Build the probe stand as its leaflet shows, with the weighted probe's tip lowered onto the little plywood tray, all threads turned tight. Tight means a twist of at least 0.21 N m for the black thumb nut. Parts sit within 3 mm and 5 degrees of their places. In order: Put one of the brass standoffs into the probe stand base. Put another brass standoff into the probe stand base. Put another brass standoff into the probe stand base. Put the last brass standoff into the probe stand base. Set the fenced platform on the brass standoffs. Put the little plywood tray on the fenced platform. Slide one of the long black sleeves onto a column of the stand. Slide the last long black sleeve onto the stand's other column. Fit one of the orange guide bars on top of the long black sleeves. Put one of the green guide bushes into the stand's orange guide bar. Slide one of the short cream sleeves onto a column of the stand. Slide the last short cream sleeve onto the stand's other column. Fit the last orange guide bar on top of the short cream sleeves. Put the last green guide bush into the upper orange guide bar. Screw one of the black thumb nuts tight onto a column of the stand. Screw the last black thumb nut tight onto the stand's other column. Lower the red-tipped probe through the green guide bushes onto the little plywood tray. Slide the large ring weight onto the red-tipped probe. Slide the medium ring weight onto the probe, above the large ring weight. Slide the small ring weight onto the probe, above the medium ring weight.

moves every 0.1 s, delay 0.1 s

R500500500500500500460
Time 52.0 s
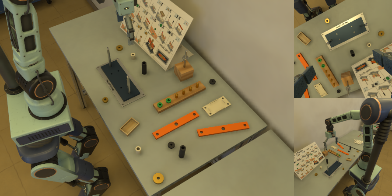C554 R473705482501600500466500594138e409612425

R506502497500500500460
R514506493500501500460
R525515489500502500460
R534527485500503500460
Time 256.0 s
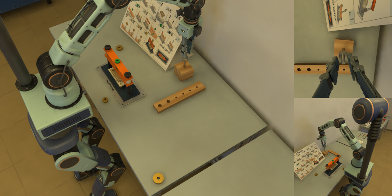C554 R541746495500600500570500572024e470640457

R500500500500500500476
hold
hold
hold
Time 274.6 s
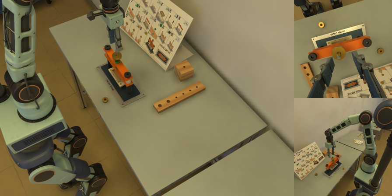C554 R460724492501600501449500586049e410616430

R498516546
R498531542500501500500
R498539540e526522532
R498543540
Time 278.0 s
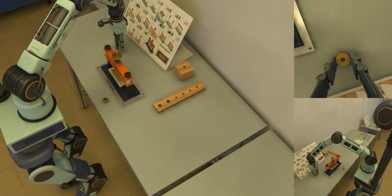C554 R457780542500600500450500587034e432655475

R505461471
R505456465
R505455462
R505456462
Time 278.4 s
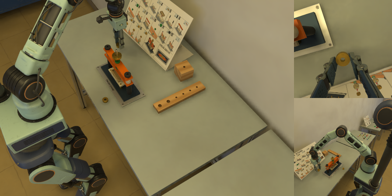C554 R459763529500600501450499587034e429639461

R506456461
R506456461499499501500
R506456461
R506456461
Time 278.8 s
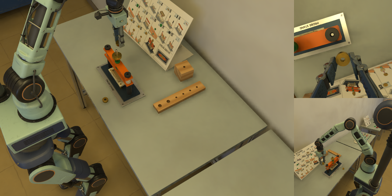C554 R462743512500600501449499586034e423626445

R506457461
R506462460499499500500
R505472463
R504487472
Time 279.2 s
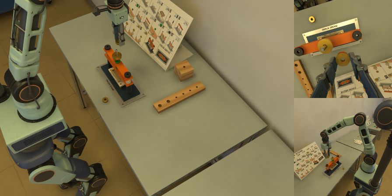C554 R464726494501600501449499586034e413617431

R503501482
R502505491
hold
hold
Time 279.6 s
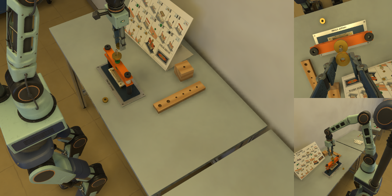C554 R466726488500600500449500586034e412617430

hold
R496500498
R491500495
R490500495
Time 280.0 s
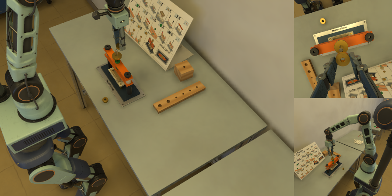C554 R464726487500600500449500586034e411616429

R492500496
R495502497
R497504498
R499507500
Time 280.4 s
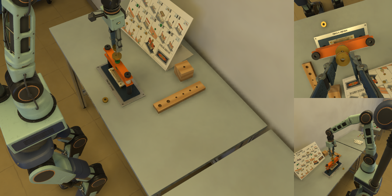C554 R461726485500600500448500586034e409616428

R500509500
R499510499
R498511499
R499514499
